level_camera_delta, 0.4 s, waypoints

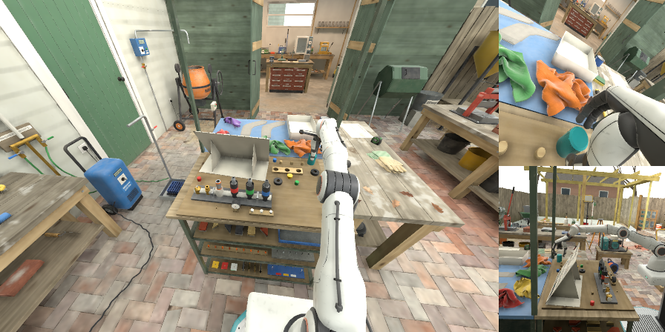R 411 625 869, 1 100 2, 42 -2 91, 62, tips 21 25 177, 34 108 178, 9 108 178, -14 57 94, -31 56 85. Base. Head 6 40. Camera 712, 0 64 77, 100 0 0

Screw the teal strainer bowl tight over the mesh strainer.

R499505500500500500499t500500500r500500500l500500500 B500500500
